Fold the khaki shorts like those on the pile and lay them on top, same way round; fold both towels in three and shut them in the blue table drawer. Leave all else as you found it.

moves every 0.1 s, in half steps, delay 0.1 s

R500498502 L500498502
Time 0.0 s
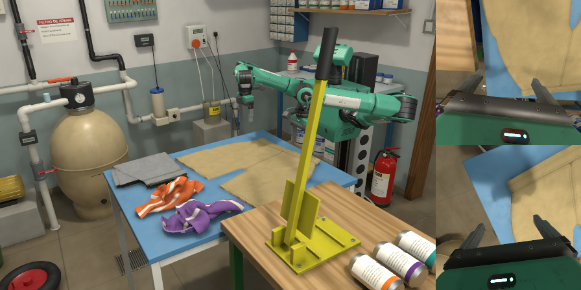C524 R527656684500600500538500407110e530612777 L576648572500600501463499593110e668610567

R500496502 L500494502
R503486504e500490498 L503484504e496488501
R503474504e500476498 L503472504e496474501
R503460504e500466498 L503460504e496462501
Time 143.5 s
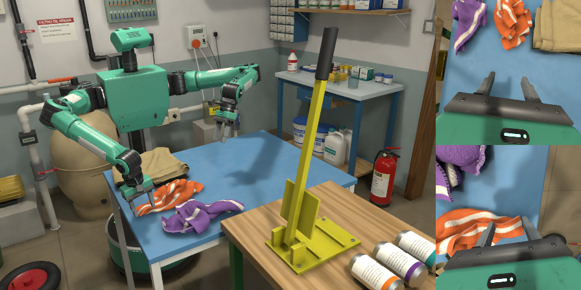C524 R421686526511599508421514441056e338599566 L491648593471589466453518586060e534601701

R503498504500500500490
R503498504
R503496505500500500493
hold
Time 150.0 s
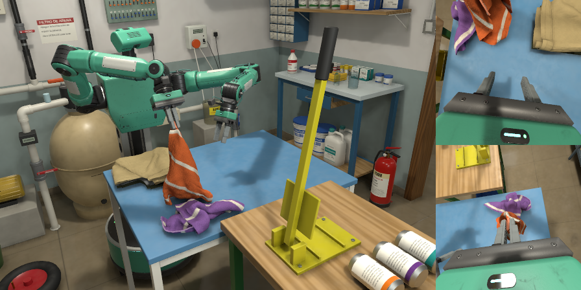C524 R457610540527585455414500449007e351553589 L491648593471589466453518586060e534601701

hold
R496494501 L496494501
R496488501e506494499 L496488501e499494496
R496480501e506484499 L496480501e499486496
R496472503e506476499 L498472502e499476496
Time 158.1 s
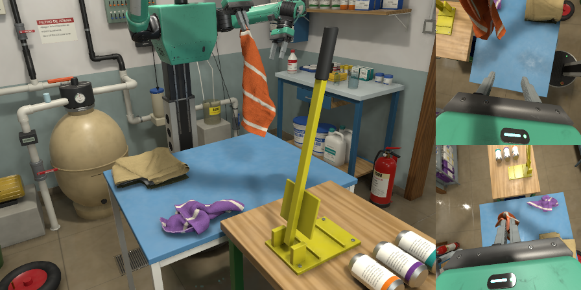C524 R524535593527585455414500449007e418478641 L558573646471589466452517586060e601526755

hold
hold
hold
hold
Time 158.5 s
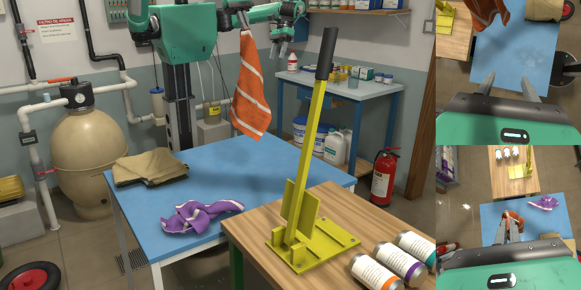C524 R525535593527585455414500449007e418478641 L558573646471589466452517586060e601526755

hold
hold
hold
hold
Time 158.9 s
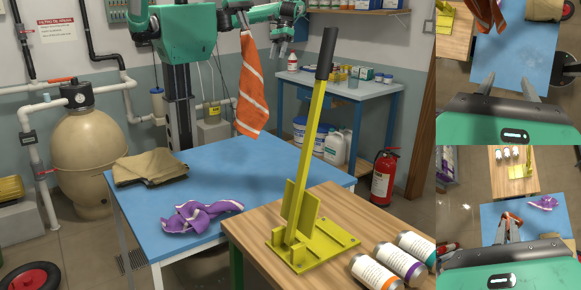C524 R524535593527585455414500449007e418478641 L558573646471589466452517586060e601526755

hold
hold
hold
hold
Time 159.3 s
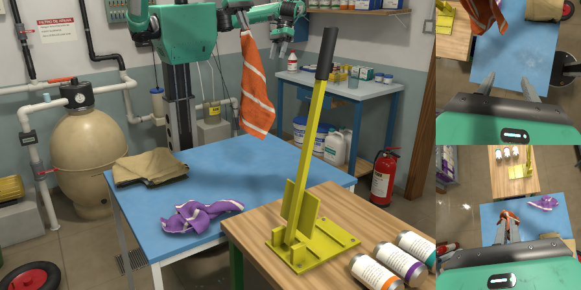C524 R524535593527585455414500449007e418478641 L558573646471589466452517586060e601526755

hold
hold
hold
hold
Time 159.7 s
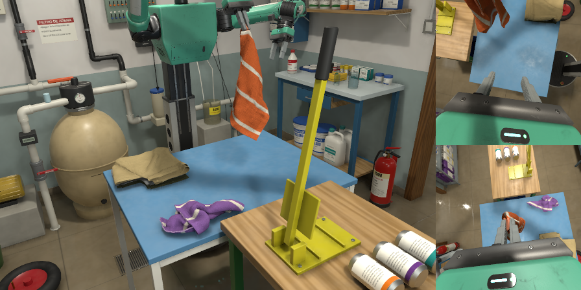C524 R524535593527585455414500449007e418478641 L558573646471589466452517586060e601526755

hold
hold
hold
hold
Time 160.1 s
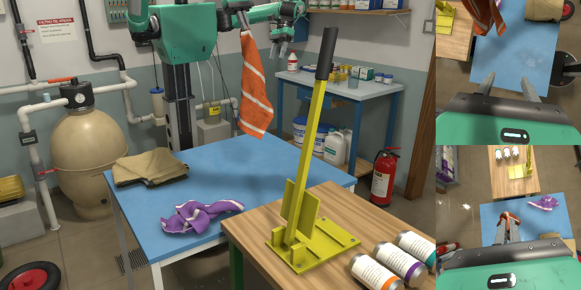C524 R524535593527585455414500449007e418478641 L558573646471589466452517586060e601526755

hold
hold
hold
hold
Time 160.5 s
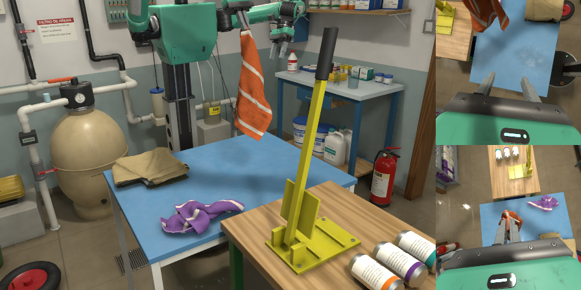C524 R524535593527585455414500449007e418478641 L558573646471589466452517586060e601526755

hold
hold
hold
hold
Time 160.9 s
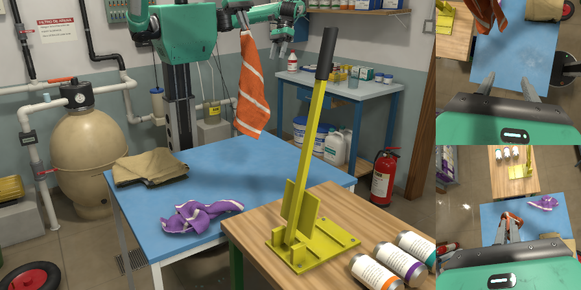C524 R524535593527585455414500449007e418478641 L558573646471589466452517586060e601526755

hold
hold
hold
hold
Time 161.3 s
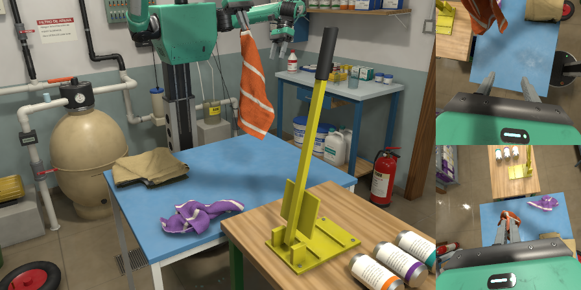C524 R524535593527585455414500449007e418478641 L558573646471589466452517586060e601526755

hold
hold
hold
hold
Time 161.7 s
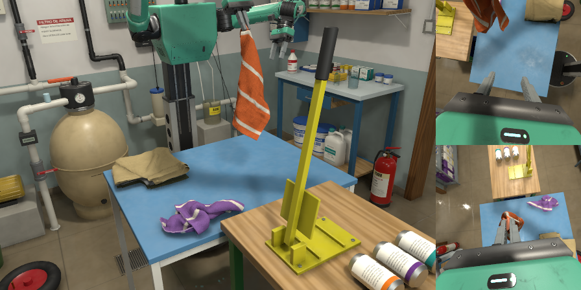C524 R524535593527585455414500449007e418478641 L558573646471589466452517586060e601526755

hold
hold
hold
hold
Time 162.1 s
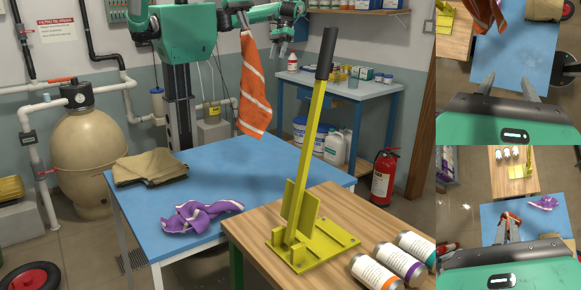C524 R524535593527585455414500449007e418478641 L558573646471589466452517586060e601526755

hold
hold
hold
hold
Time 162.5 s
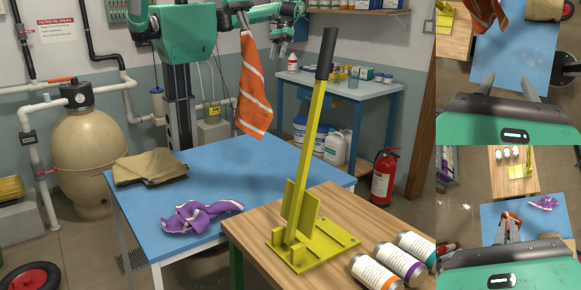C524 R524535593527585455414500449007e418478641 L558573646471589466452517586060e601526755

hold
hold
hold
hold
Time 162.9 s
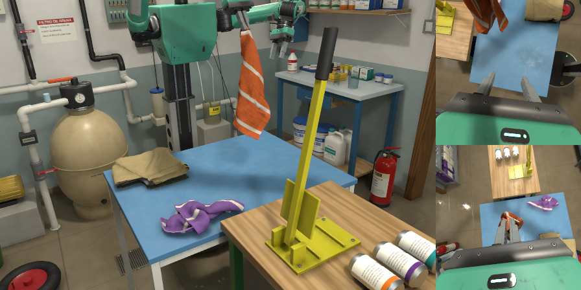C524 R524535593527585455414500449007e418478641 L558573646471589466452517586060e601526755

hold
hold
hold
hold
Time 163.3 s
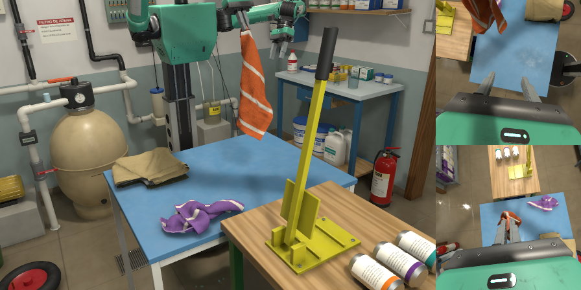C524 R524535593527585455414500449007e418478641 L558573646471589466452517586060e601526755

hold
hold
hold
hold
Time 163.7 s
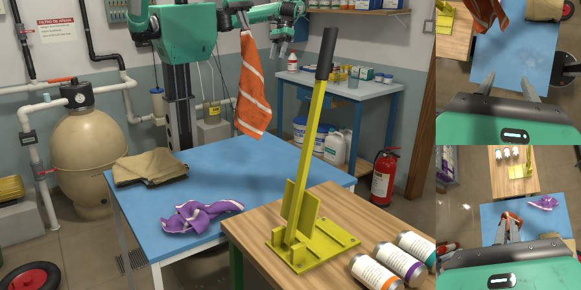C524 R524535593527585455414500449007e418478641 L558573646471589466452517586060e601526755

L497504495497500507500
L495510487495500513500
L495516476492500522500
L496516470489500527500
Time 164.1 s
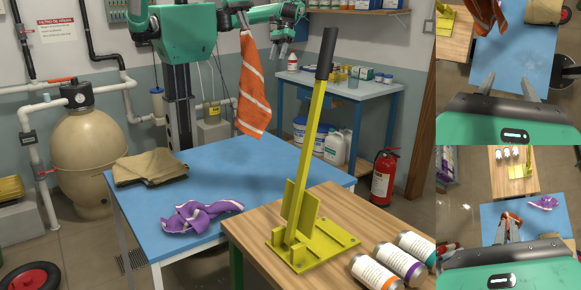C524 R524535593527585455414500449007e418478641 L558574644467587464451517586060e601528755

L496520468488500529500
L496520468490500529500
L494520469490500531500
L494518469488500531500
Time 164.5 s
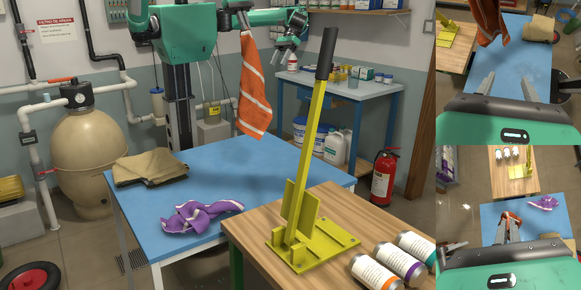C524 R525535593527585455414500449007e418478641 L558579636447573457448512584060e601540752

L496518470488500529500e493550485
L496518470488500529500e491546477
L496516468490500529500e487554476
L496518470490500531500e484560473
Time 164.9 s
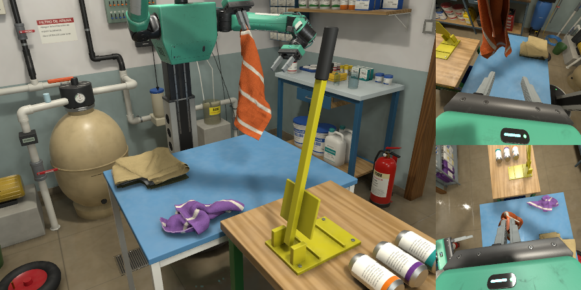C524 R524535593527585455414500449007e418478641 L558582630434558452446508584060e600548750

L496516470488500531500
L496518470490498529500
L497512476490498522500
L497508484493500516500
